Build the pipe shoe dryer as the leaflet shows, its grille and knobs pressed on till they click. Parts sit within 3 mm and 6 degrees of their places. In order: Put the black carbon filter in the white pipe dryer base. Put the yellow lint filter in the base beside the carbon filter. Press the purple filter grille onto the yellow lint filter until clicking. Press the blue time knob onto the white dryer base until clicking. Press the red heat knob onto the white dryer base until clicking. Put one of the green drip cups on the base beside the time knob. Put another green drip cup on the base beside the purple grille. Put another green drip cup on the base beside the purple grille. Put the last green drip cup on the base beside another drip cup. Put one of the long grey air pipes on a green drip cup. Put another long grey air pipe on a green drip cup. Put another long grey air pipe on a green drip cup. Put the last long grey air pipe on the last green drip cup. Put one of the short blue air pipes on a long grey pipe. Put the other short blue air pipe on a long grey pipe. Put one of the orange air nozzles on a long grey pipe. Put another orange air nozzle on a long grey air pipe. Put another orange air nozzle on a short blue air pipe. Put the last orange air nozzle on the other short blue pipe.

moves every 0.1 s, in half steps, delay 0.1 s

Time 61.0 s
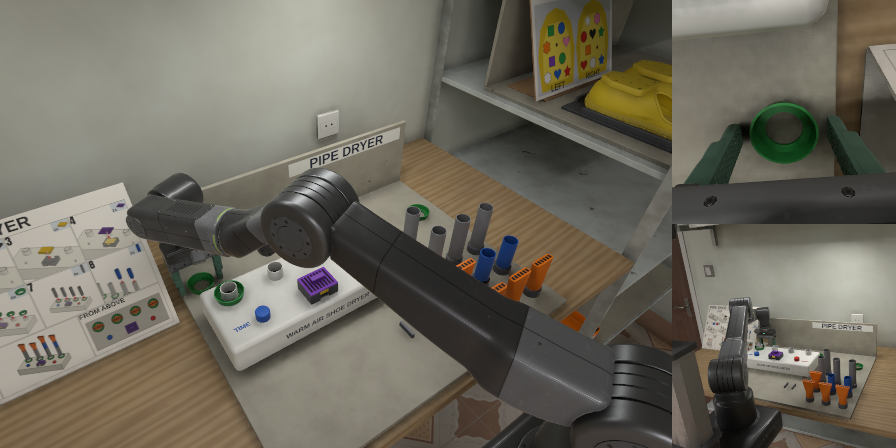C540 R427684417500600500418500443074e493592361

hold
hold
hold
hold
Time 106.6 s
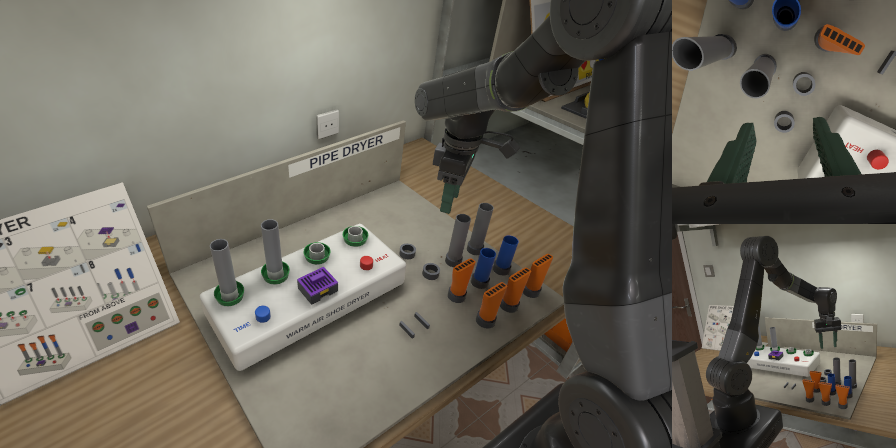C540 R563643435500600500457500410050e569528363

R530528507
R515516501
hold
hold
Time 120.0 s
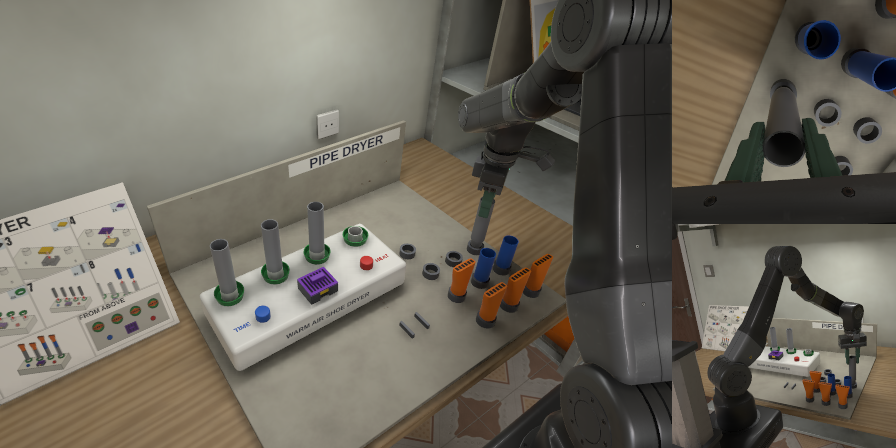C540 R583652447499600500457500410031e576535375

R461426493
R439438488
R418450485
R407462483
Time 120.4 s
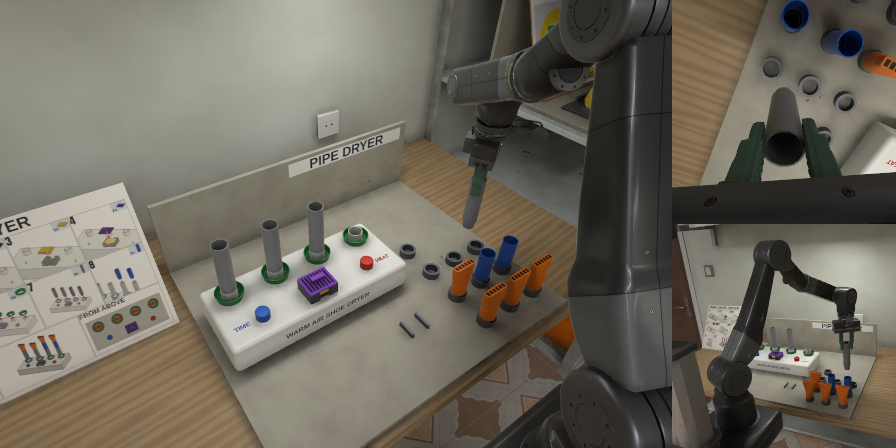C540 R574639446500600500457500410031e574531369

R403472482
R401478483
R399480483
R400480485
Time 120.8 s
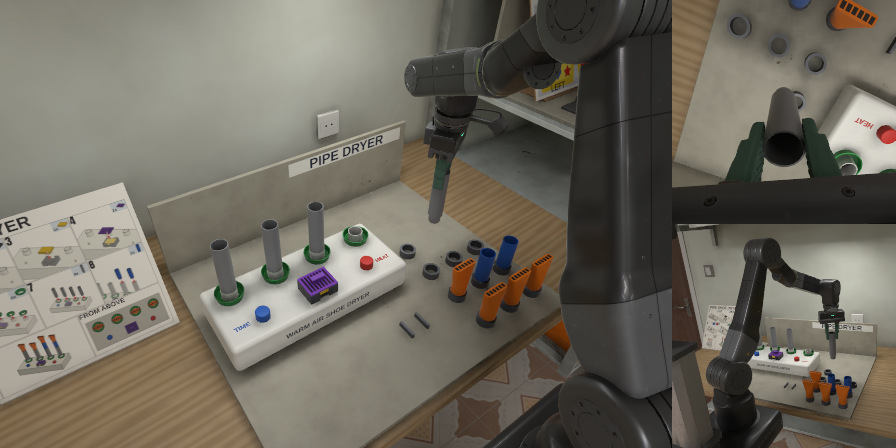C540 R549633442500600500457500410031e564529363

R401480483
R401480483
R401484483
R404490484
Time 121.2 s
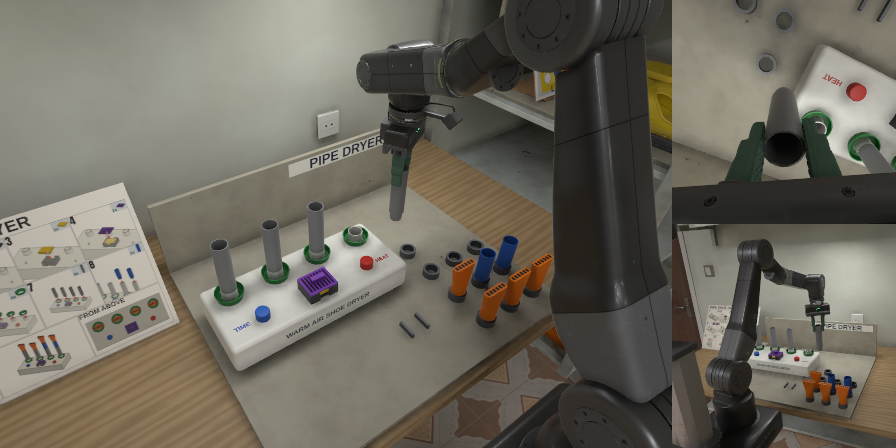C540 R527629439500600500457500410031e555530360

R414504486
R431516488
R457524492
R480526494
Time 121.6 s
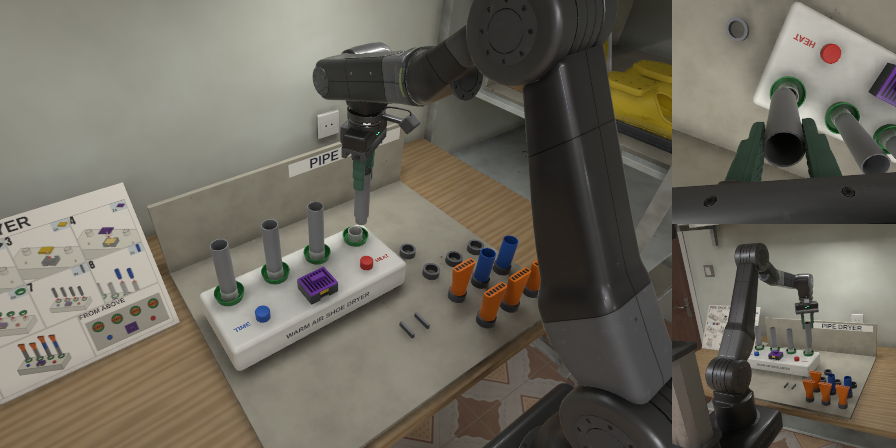C540 R512633437500600500457500410031e548534361

R495516497
R500506498
hold
hold
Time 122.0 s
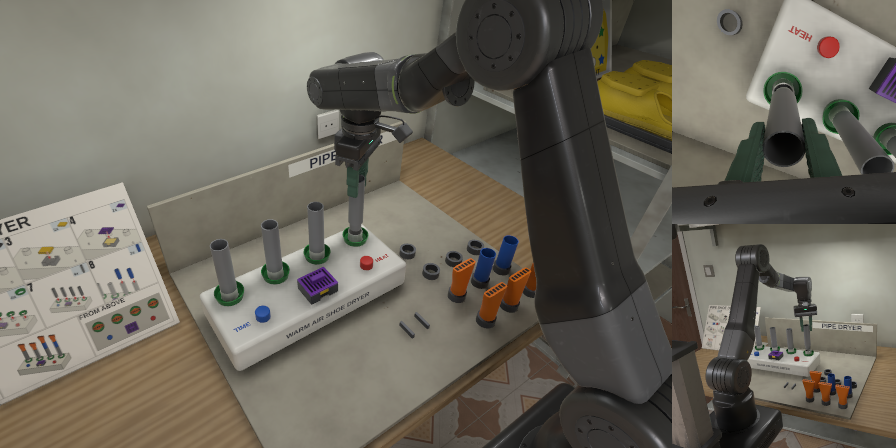C540 R511635437500600500457500410031e547534362

hold
R502502500
R501508498
R501510498
R501510498
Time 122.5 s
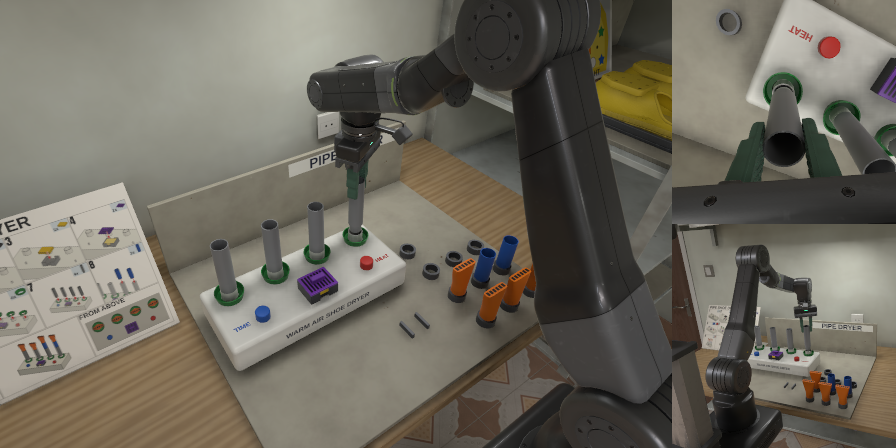C540 R511637437500600500457500410031e546535362

R502510500
R502510500
R501508498
R501508498
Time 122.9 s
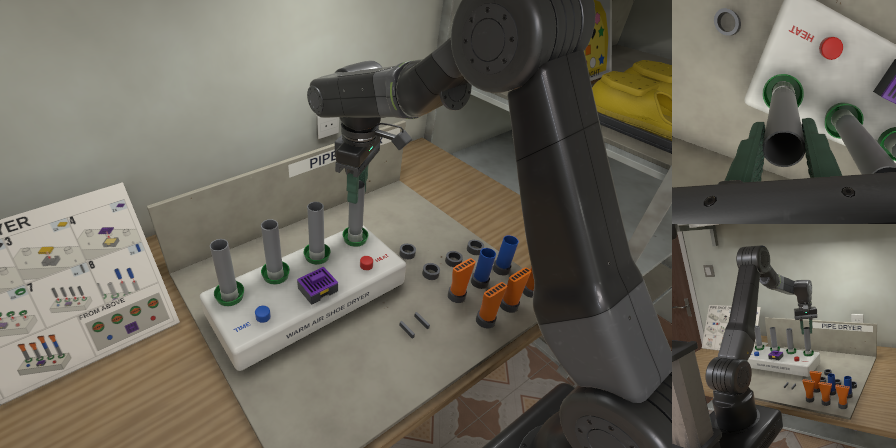C540 R511639437500600500457500410031e546535363

R500510498
R501510498
R501510498500500500514
hold
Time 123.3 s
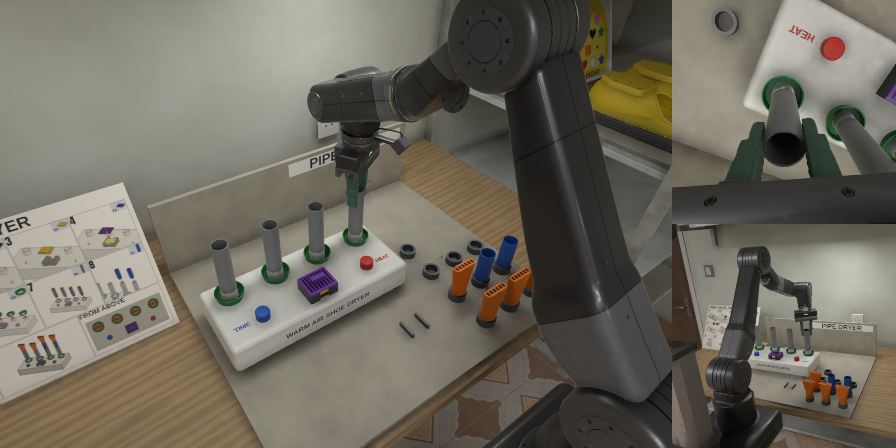C540 R511641437500600500457500410031e545536364

hold
hold
hold
hold
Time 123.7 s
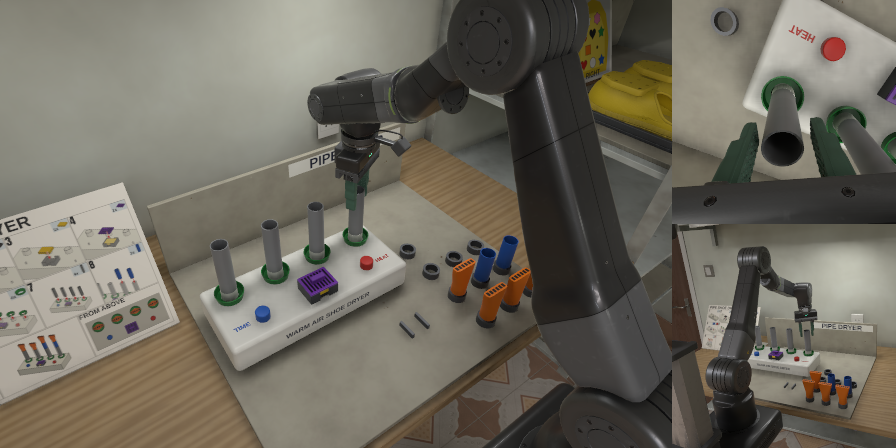C540 R511642437500600500457500410045e545536364

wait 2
R502478500
R502454500500498500505
R505442497
R515444494500498500500
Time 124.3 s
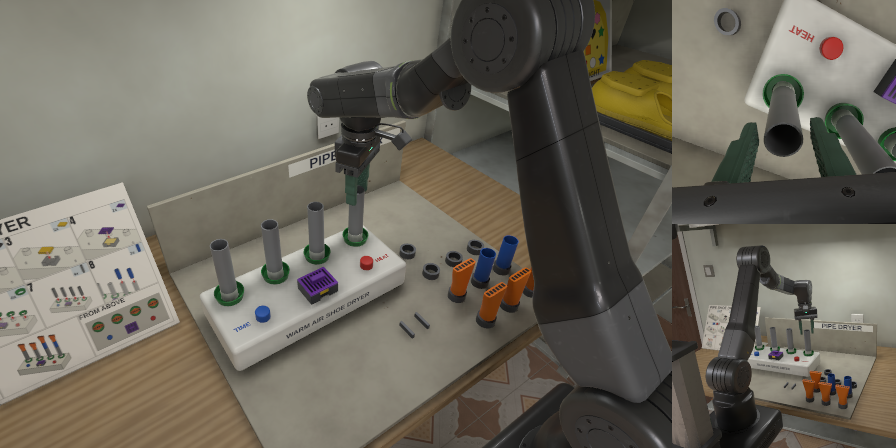C540 R511636437500600500457500410045e547534361

R543462490500496500500
R568482484500492500500
R588504479500490500500
R595520477500492500500
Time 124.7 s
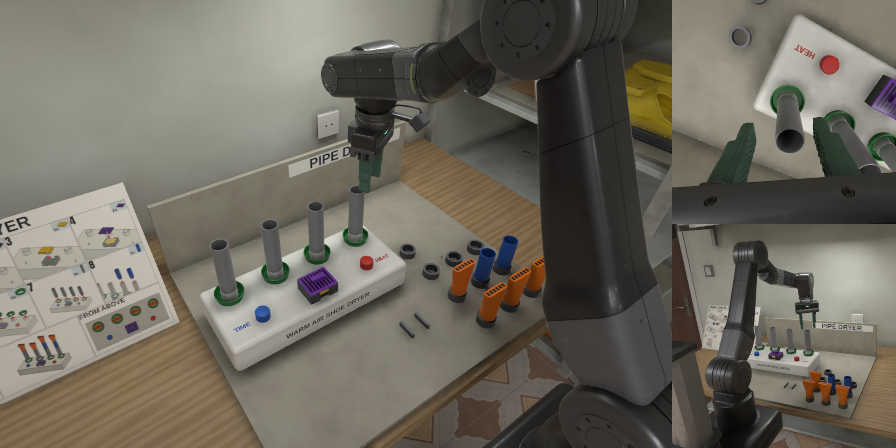C540 R522629434499600500461500408050e555529357

R597528477500492500500
R597532477500490500500
R597534477500490498500
R595532477501490498500
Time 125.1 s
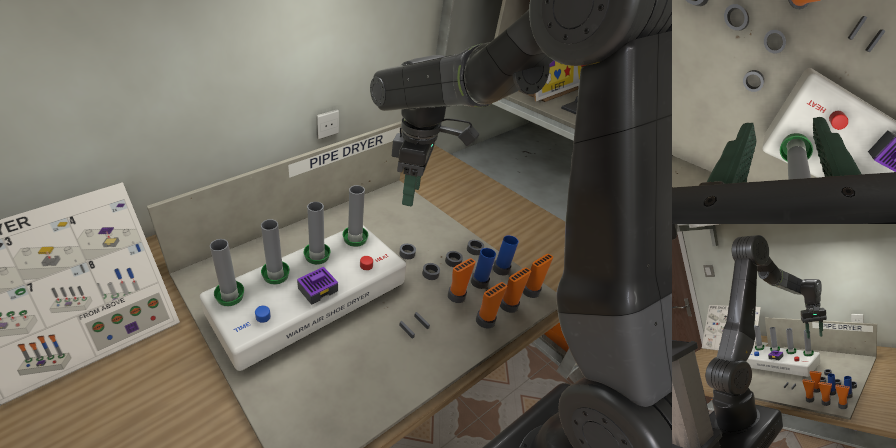C540 R543636429499600500468499405050e563525355

R595532475502490500500
R595534475500492500500
R595538477500492498500
R589542478500490498500
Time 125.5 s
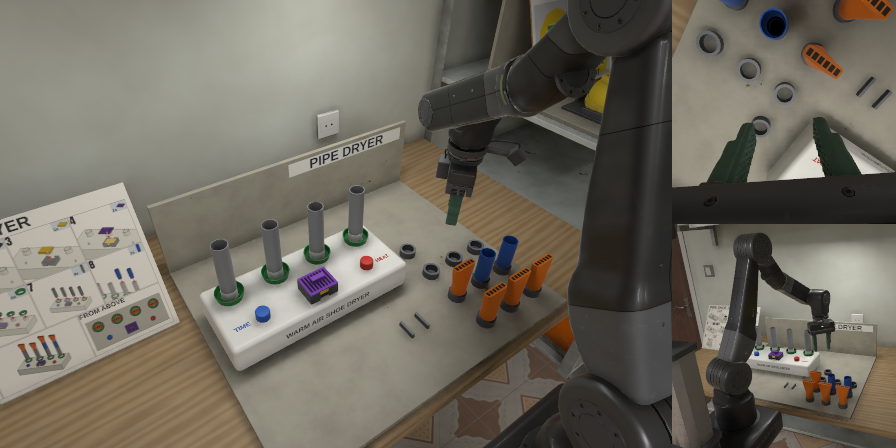C540 R564644425499600500474500403050e571524355

R575548480500492500500
R560550484500494500500
R536544489501494498500
R517536494501496498500
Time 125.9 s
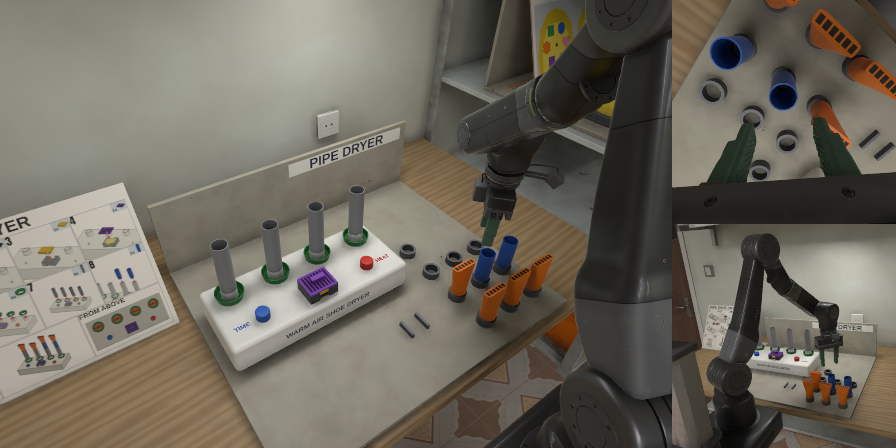C540 R579654421499600500480500402050e575526361

R505520497
hold
R500498498500500500500
hold
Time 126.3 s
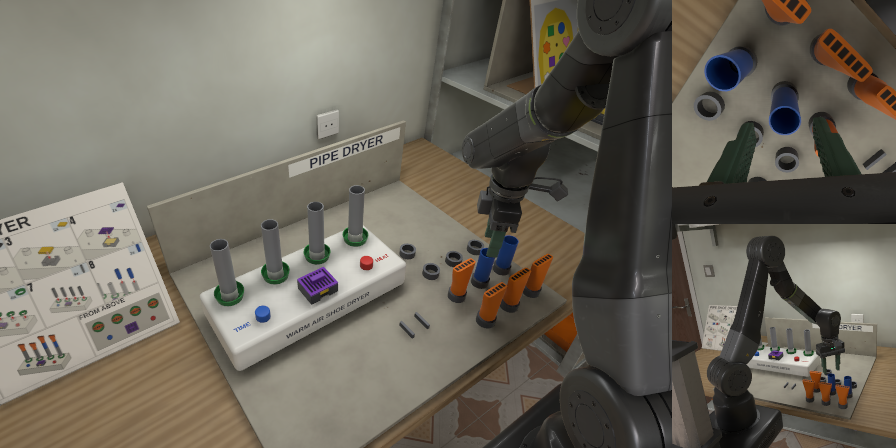C540 R580658421500600500482500402050e575527363

R500500498
R500516498
R500532498
R500542498
R499544496
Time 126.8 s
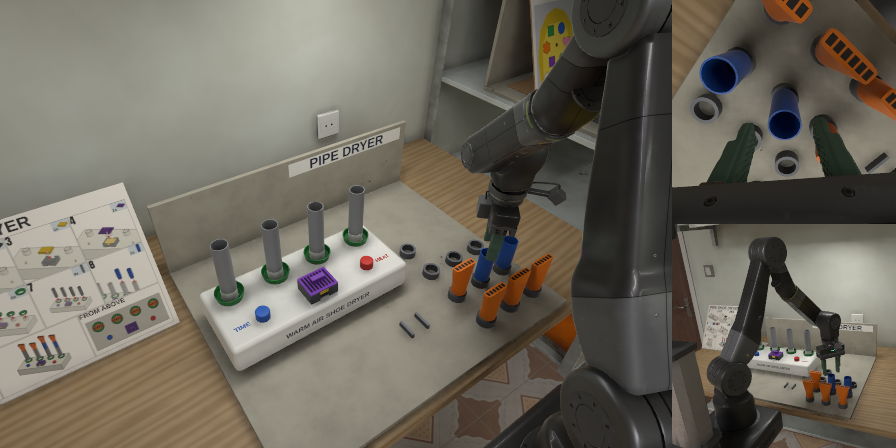C540 R580663421500600500482500402050e574530367

R499536496
R500526498
R500514498
hold
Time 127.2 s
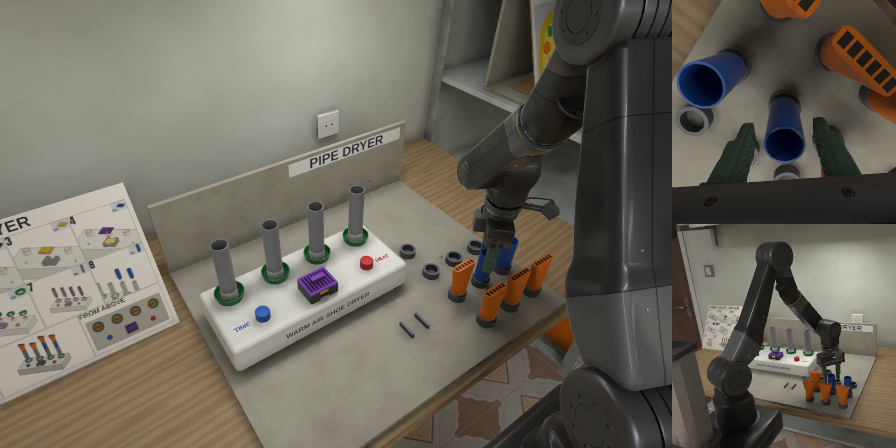C540 R580670421500600500482500402050e573533372

hold
R501498498500500500476
hold
R500498498
hold
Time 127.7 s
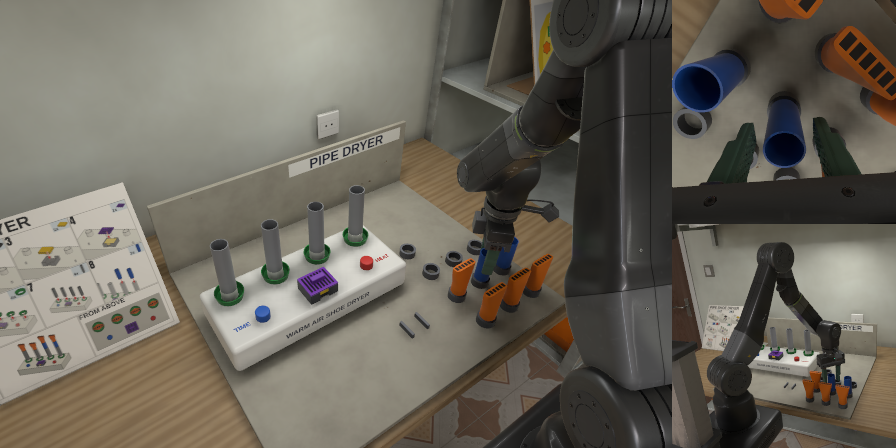C540 R580671421500600500482500402050e573533372

hold
hold
hold
R500498498500500500494
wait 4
R499500496
hold
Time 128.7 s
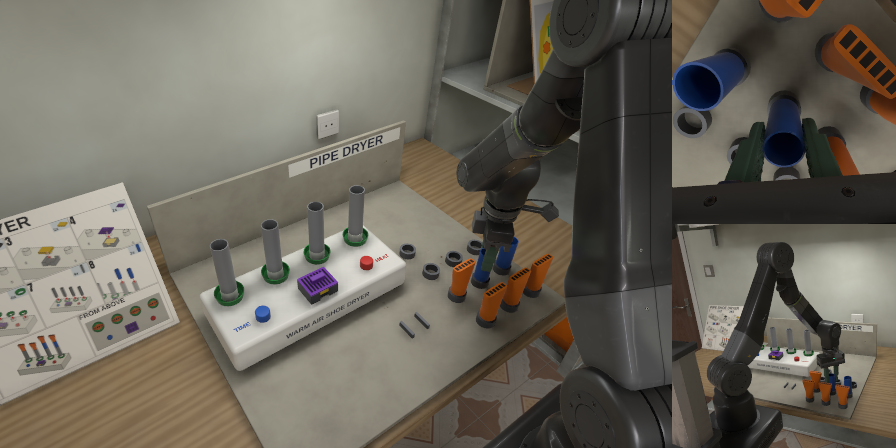C540 R580670421500600500482500402031e573533372

hold
hold
R499476496
R499450496
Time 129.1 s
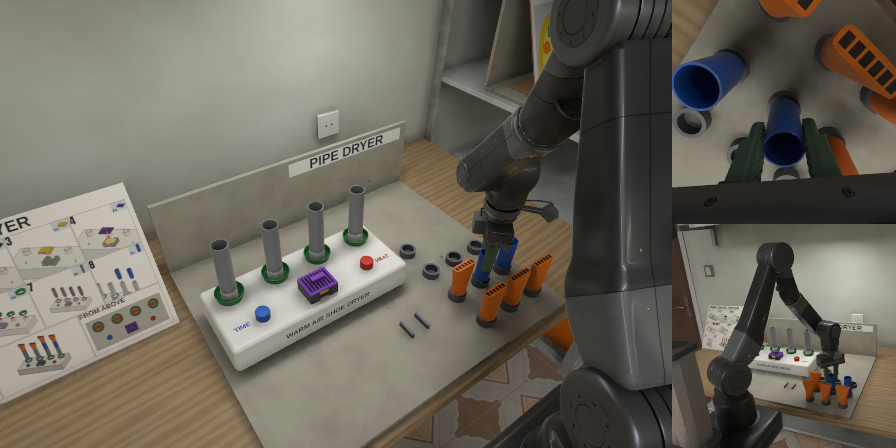C540 R580669421500600500482500402031e573532371

R495424497
R491410498
R479404499
R465406498
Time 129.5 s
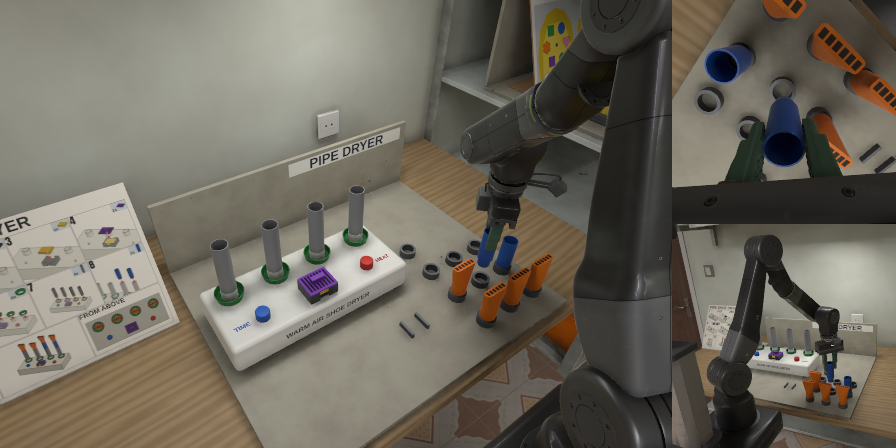C540 R578650421500600500482500402031e575525357

R446416499
R430428500
R416442502
R407454500
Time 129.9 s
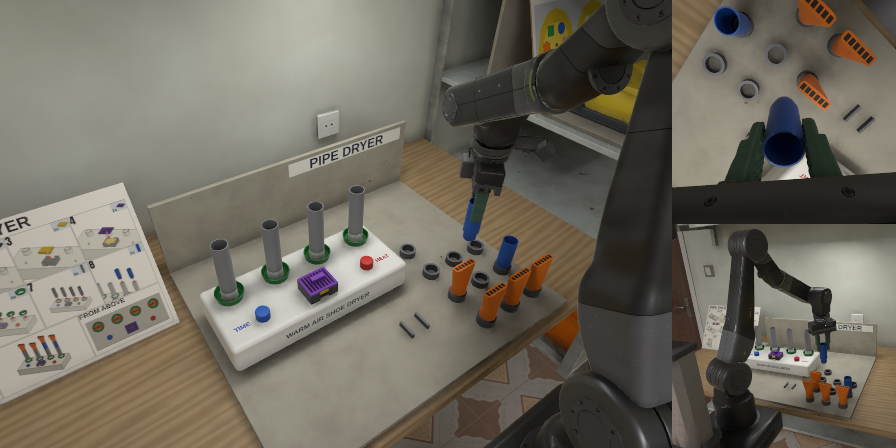C540 R563634421500600500482500402031e572521347

R402460501
R400462502
R399464500
R399466500
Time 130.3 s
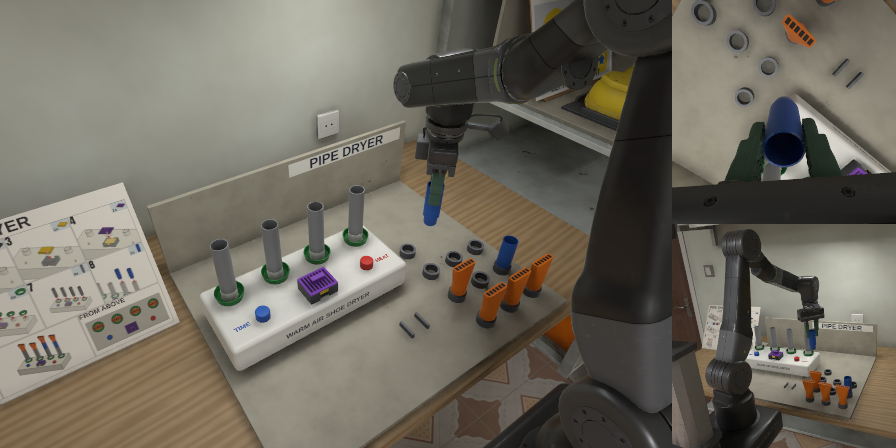C540 R541626421501600500482500402031e565521345

R400466502
R400464502
R399464500
R401466499
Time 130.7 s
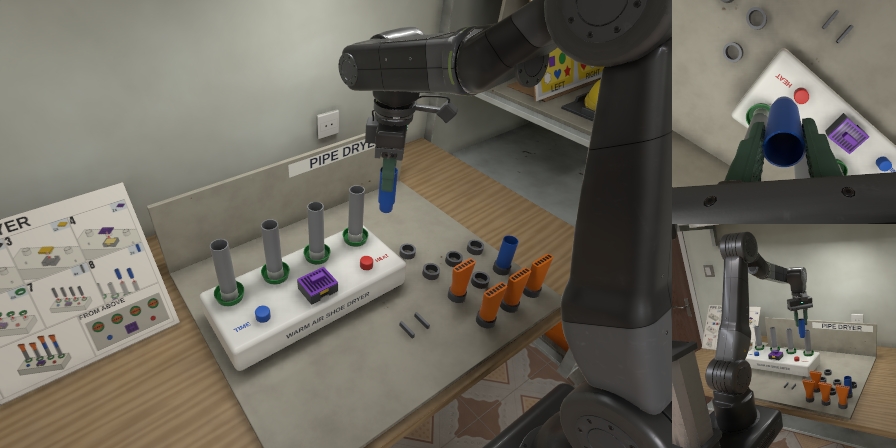C540 R522619422500600500482500402031e559523346

R400466502
R402472501
R410486501
R424500500
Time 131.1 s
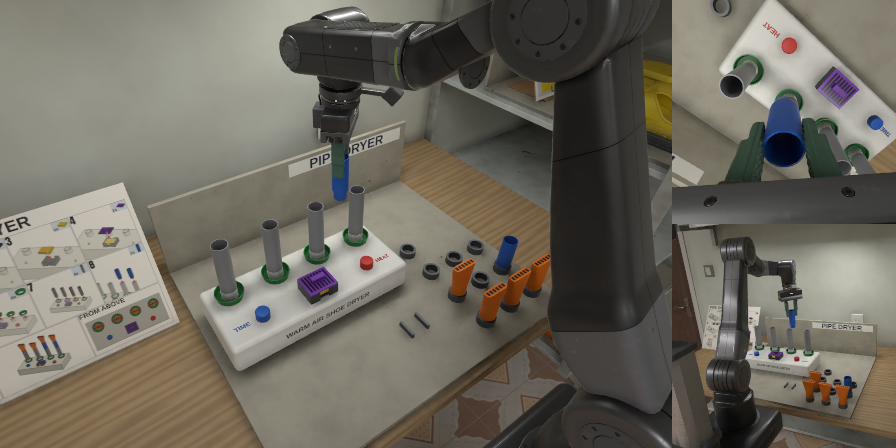C540 R497613422500600500482500402031e547528349

R451516500
R475524498
R494516499
R500506498
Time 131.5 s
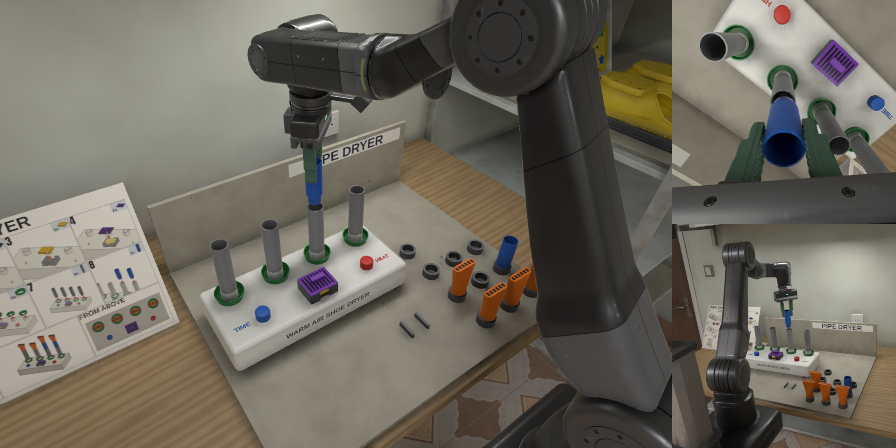C540 R490617422500600500482500402031e542531351

hold
hold
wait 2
R504498501
hold
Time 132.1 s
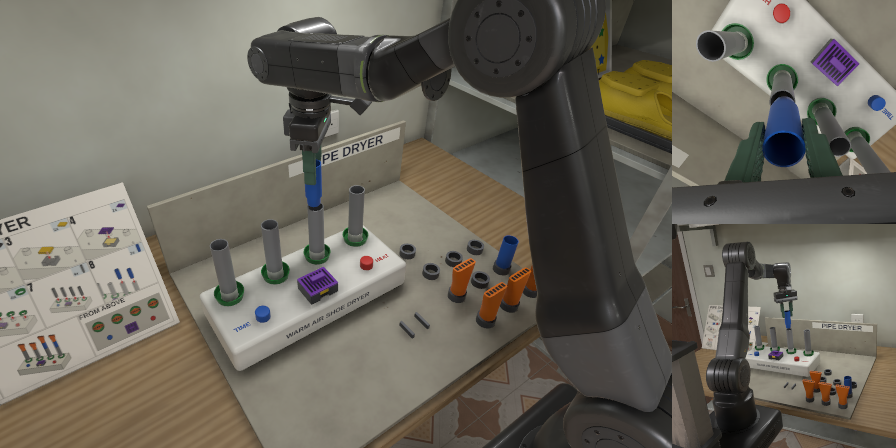C540 R490617423500600500482500402031e542531351

hold
hold
R504500499
R504504499502500500500
R503508497
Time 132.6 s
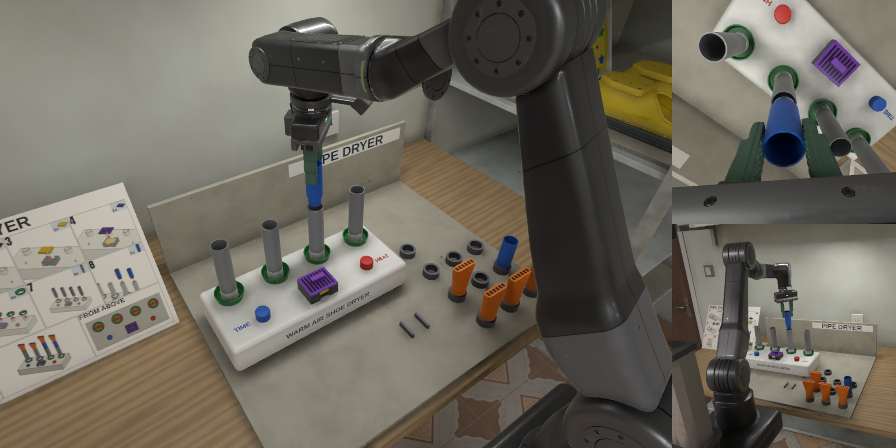C540 R490618423500600500482500402031e542531351

R501510498
R501510498
R502510500
R502510500
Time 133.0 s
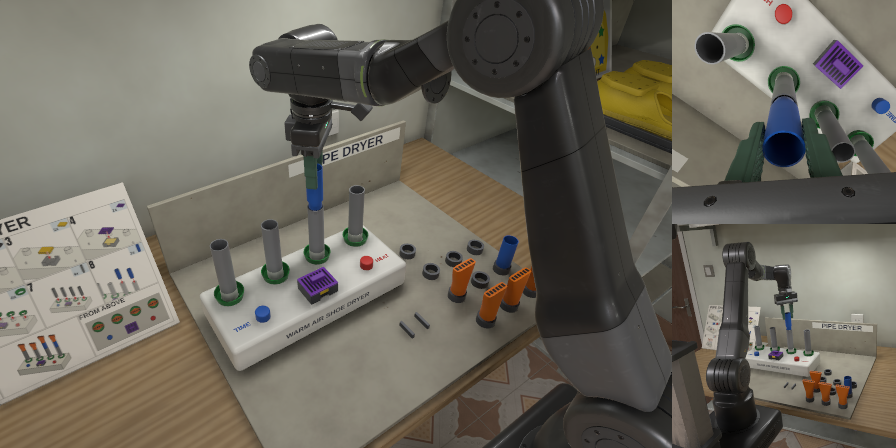C540 R490620423500600500482500402031e542531351

R502510500
R501510498
R501510498
R501510498500500500514
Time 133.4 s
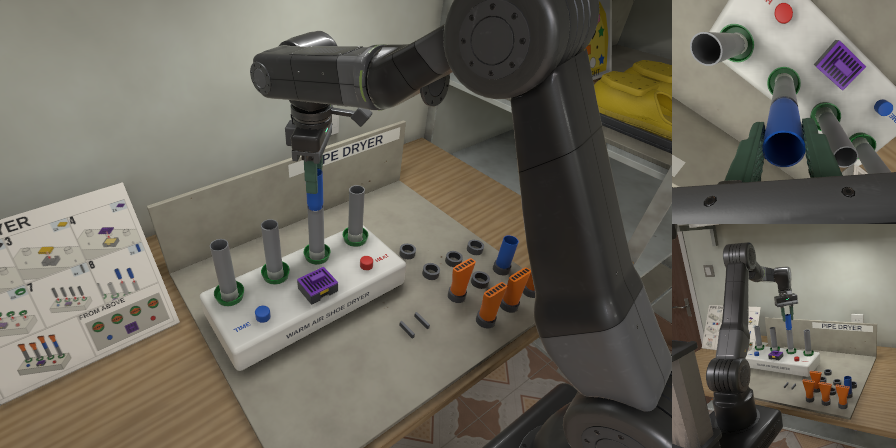C540 R490623423500600500482501402031e541532352

R502506500
R502502500
hold
hold
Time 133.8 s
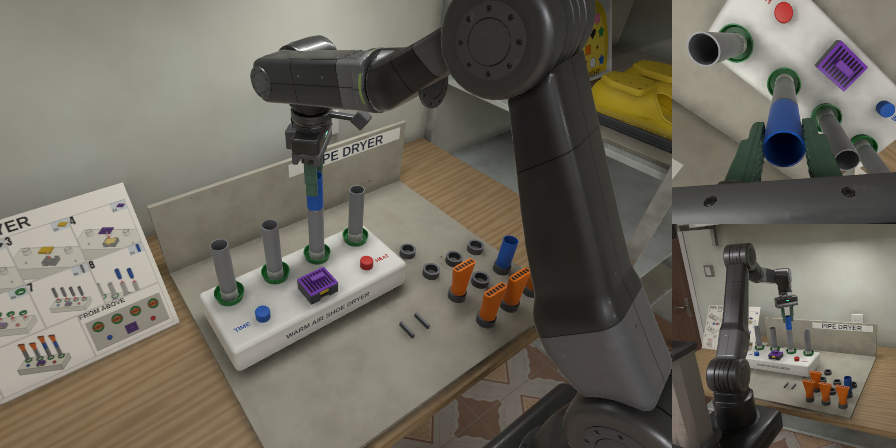C540 R490624423500600500482500402045e541532352

hold
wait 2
R501476498
R503454497500498502505
R510442498
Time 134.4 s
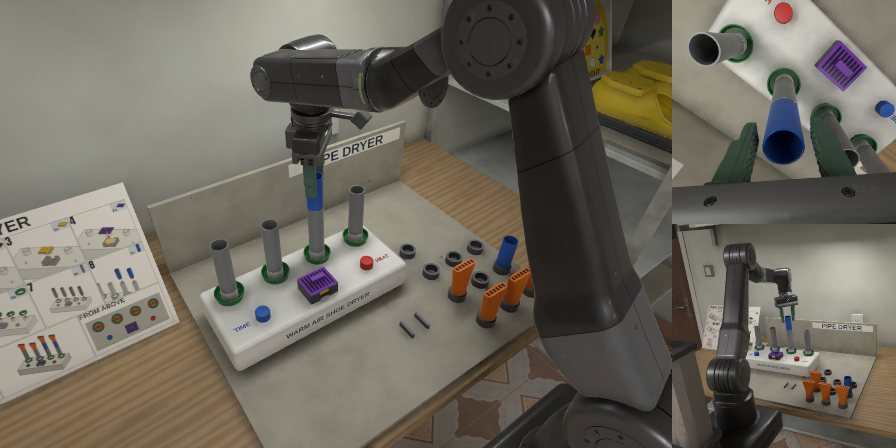C540 R490621423500600500482500402045e542531351

R519444502500498500500
R546464503
R573488505500496500500
R592510507500494500500
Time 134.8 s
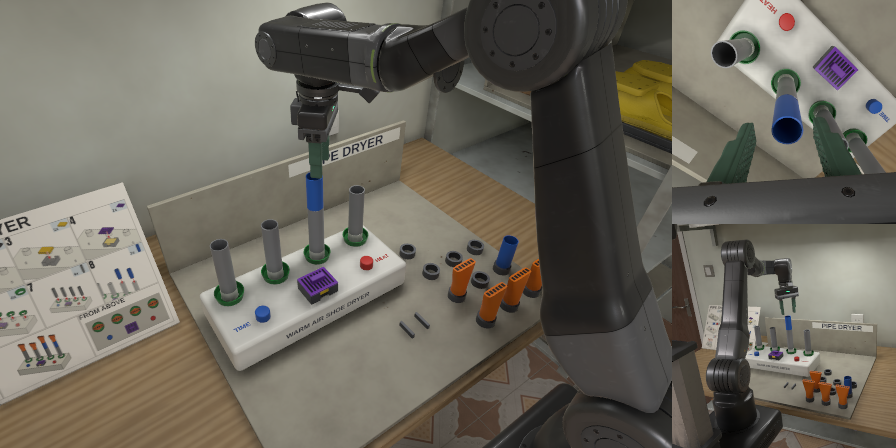C540 R497612423500600501483501401050e549527349

R600526507500492500500
R602536506500492500500
R600538507500494500500
R598538507500494500500
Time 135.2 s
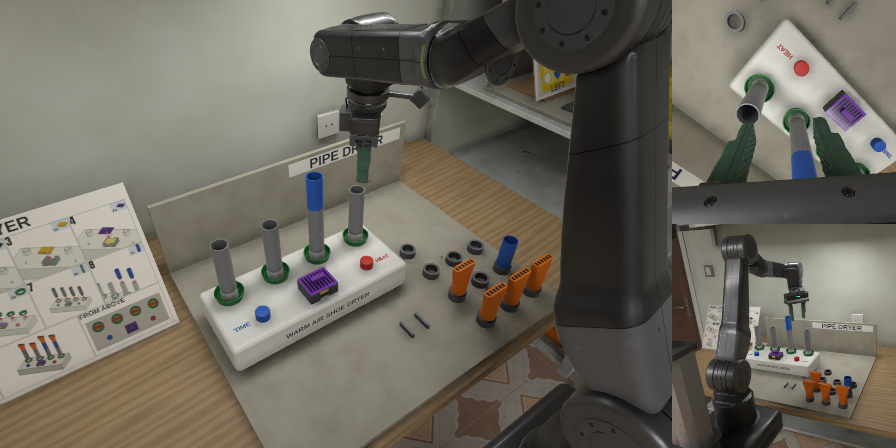C540 R519618425499600500489500401050e558524348

R598538507500494498500
R600538505500494498500
R600538505502494500500
R600538505502494500500
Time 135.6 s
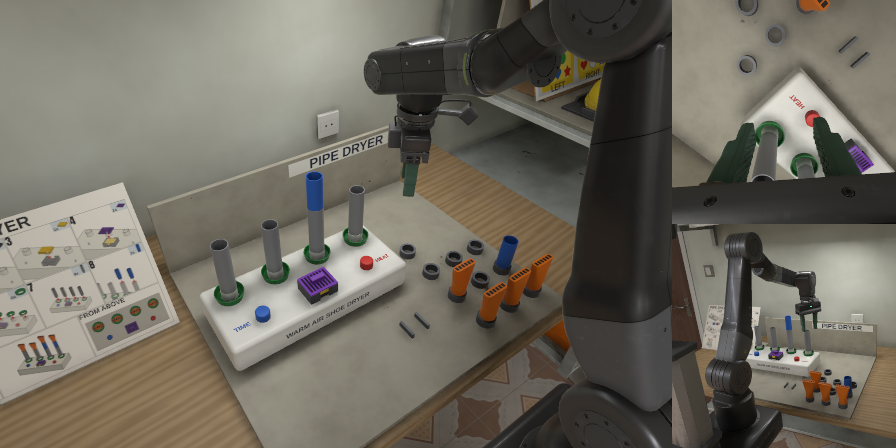C540 R540627427500600500494500400050e565523349

R600538507500492500500
R598540507500492498500
R598540505500494498500
R598538505502494500500
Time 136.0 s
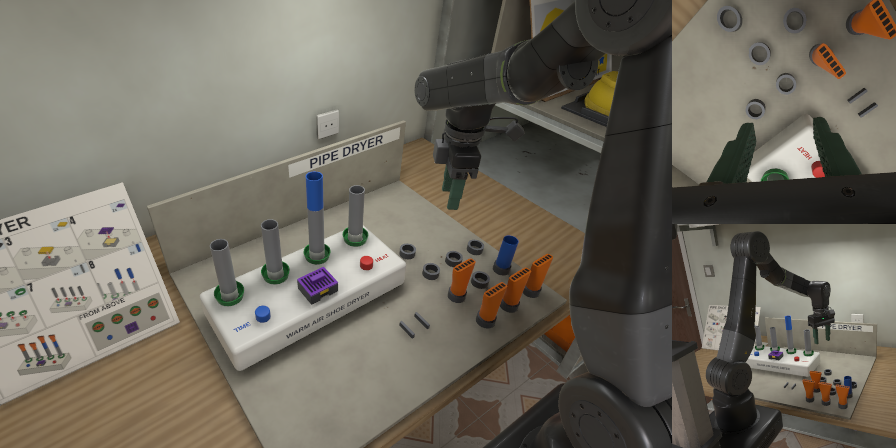C540 R562636428500600500499500400050e571524354

R598538507502494500500
R596542506500494498500
R592546505500494498500
R579552504500494500500
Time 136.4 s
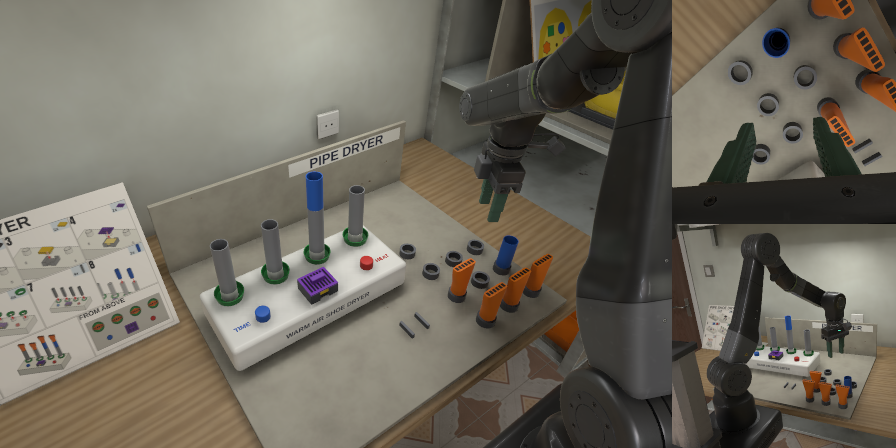C540 R583645430500600500504500400050e578526361

R563554503502494500500
R539548501
R518536500500498498500
R506520499
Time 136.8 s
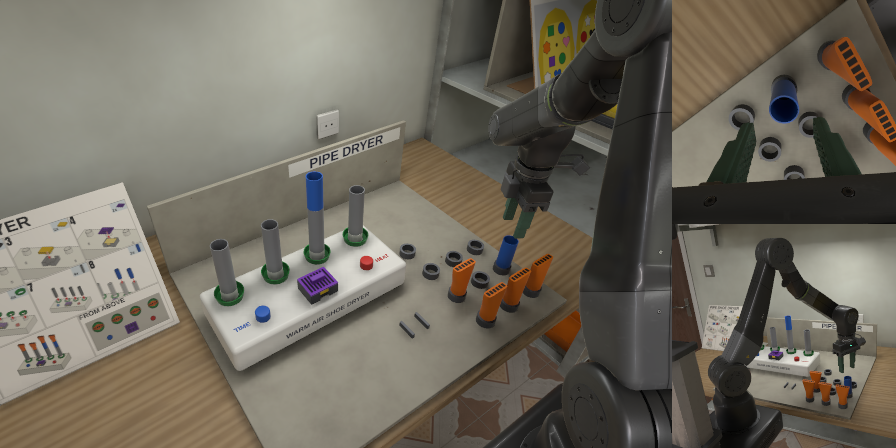C540 R595656431499600500507500400050e582531369

hold
hold
hold
hold
hold
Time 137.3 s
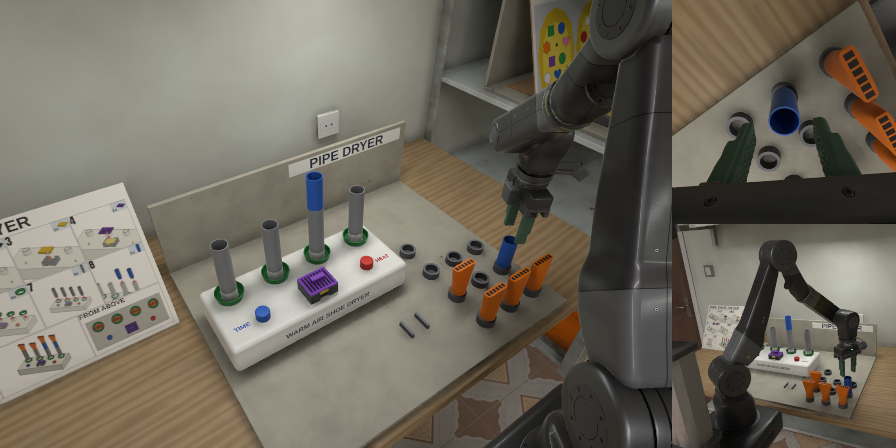C540 R595658431500600500508500400050e582531370

R497498497
R495498497
R497498497
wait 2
R500516498
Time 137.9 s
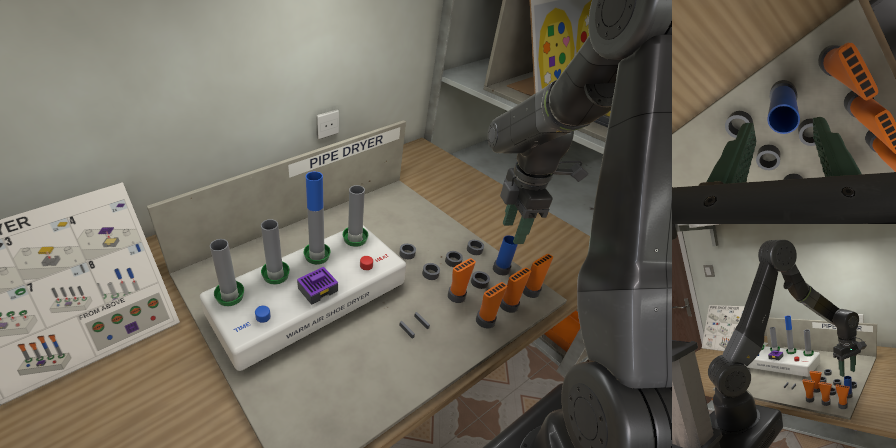C540 R595658431500600500508500400050e582531370

R500532498
R500542498
R499544496
R499538496
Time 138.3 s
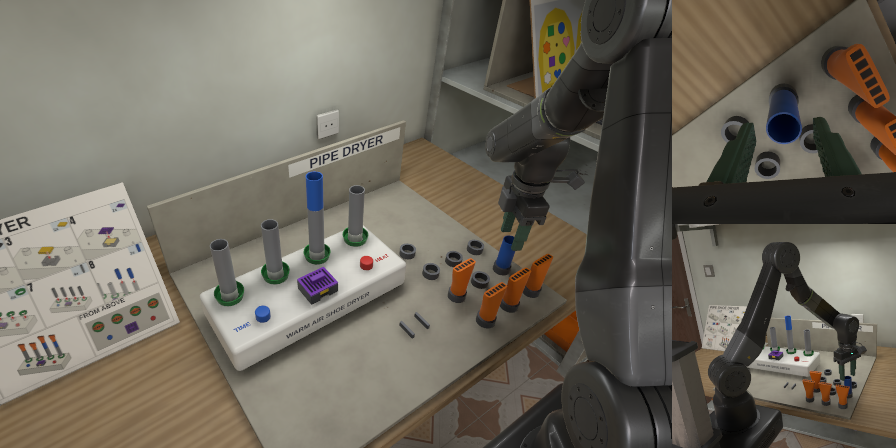C540 R595665431500600500508500400050e581535375

R500526498
R501512498
hold
R499498496
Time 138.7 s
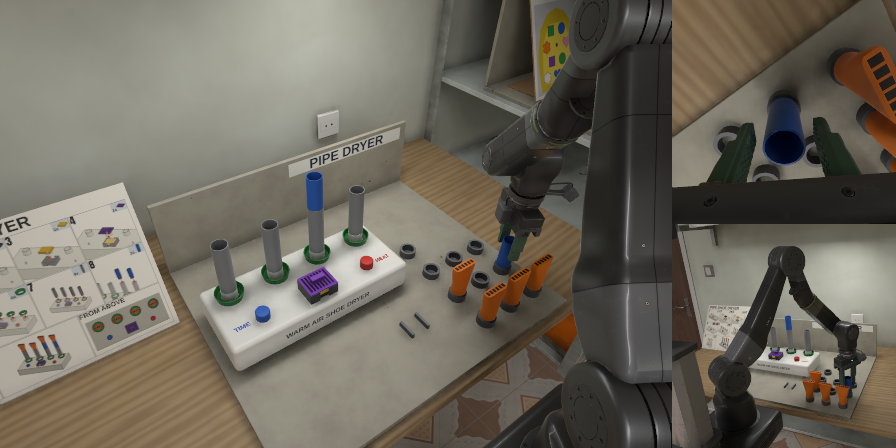C540 R595670431500600500508500400050e581537378

R499498496502500500476
hold
R500498498
hold
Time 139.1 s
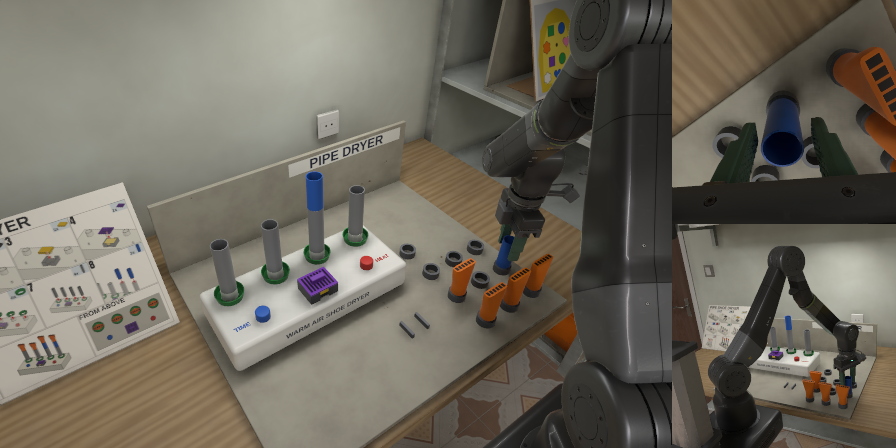C540 R595670431500600500508500400031e581537378

hold
hold
R500476498500500500494
R498450499
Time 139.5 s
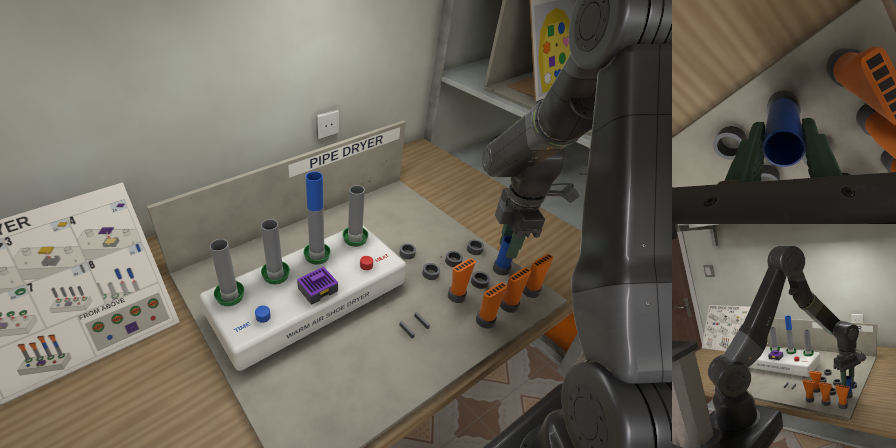C540 R595670431500600500508500400031e581537378

R491426498500498500500
R481414498500494500500
R459414500500492500500
R436420501500492500500
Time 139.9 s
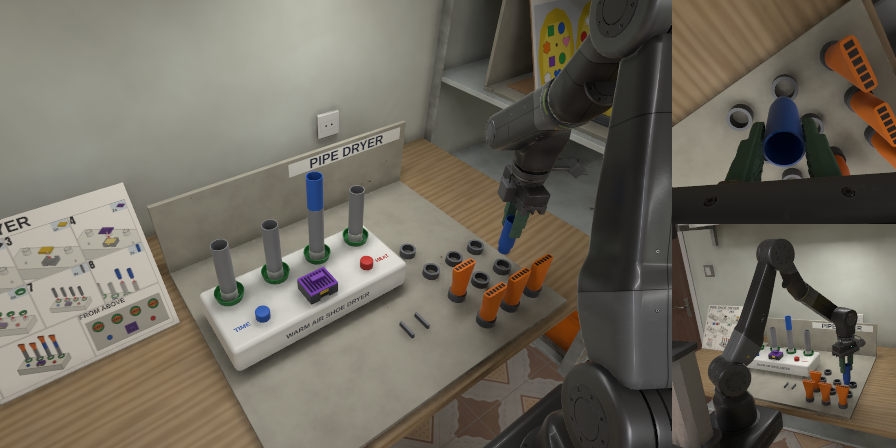C540 R590652431500600500511500401031e580528365

R418430503500492500500
R409440506500494500500
R404448504500494502500
R404450504500492502500
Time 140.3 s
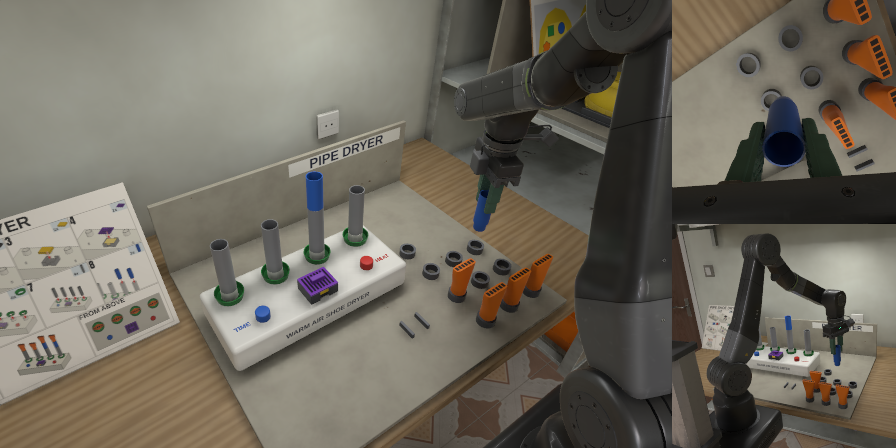C540 R571638433500600501516501401031e573525357

R404452503500492500500
R402452505500492500500
R402450505500492502500
R402452505499492502500
